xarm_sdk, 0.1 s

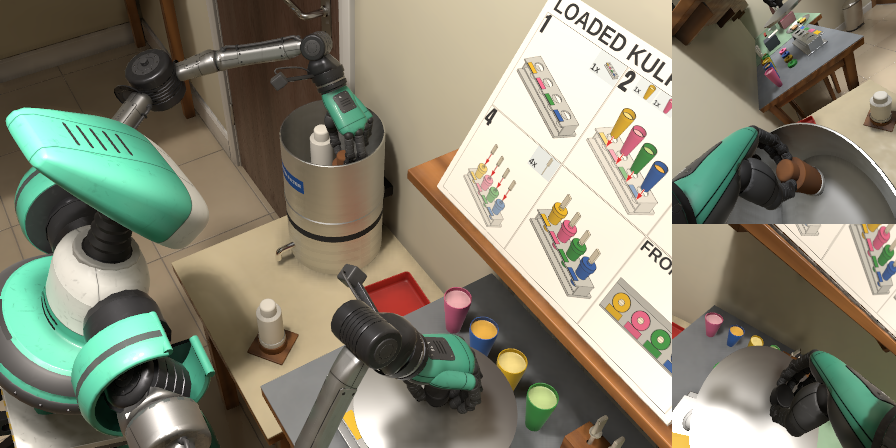R 455 -461 1024, 1 0 -100, 99 -16 0, 25, tips 15 26 124, 21 66 125, 4 66 125, -12 61 122, -28 63 109. L 635 132 895, -1 1 -100, -16 99 1, 25, tips 14 -28 124, 24 -67 126, 6 -68 125, -10 -40 66, -22 -39 59. Base. Camera 113 -866 1887, 31 61 -73, 88 -47 -2
right.set_servo_cartesian([455.5, -461.3, 1024.3, 179.7, -0.1, 80.8])
right.set_gripper_position(223)
right.move_thumb(15.5, 25.8, 124.0)
right.move_index(21.3, 65.7, 125.1)
right.move_middle(4.1, 66.4, 124.9)
right.move_ring(-12.4, 60.9, 121.8)
right.move_little(-28.0, 62.9, 109.3)
left.set_servo_cartesian([634.6, 131.5, 894.8, 179.5, -0.4, -170.9])
left.set_gripper_position(220)
left.move_thumb(14.3, -27.9, 124.2)
left.move_index(24.2, -67.3, 125.6)
left.move_middle(6.3, -68.2, 125.5)
left.move_ring(-10.2, -40.1, 65.7)
left.move_little(-21.6, -39.0, 59.2)
base.move(0.0, 0.0, 0.0)

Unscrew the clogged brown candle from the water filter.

right.set_servo_cartesian([455.6, -460.8, 1025.1, 179.7, -0.1, 80.8])
right.set_gripper_position(88)
right.move_thumb(17.5, 49.9, 115.9)
right.move_index(20.3, 52.6, 121.1)
right.move_middle(4.4, 55.4, 120.3)
right.move_little(-27.9, 62.9, 109.3)
left.set_servo_cartesian([634.2, 132.1, 894.3, 179.5, -0.4, -142.9])
left.set_gripper_position(68)
left.move_thumb(18.3, -57.9, 112.2)
left.move_index(22.2, -52.3, 120.6)
left.move_middle(5.3, -52.2, 118.5)
left.move_ring(-10.2, -40.1, 63.1)
left.move_little(-20.5, -40.0, 56.2)
base.move(0.0, 0.1, 0.0)
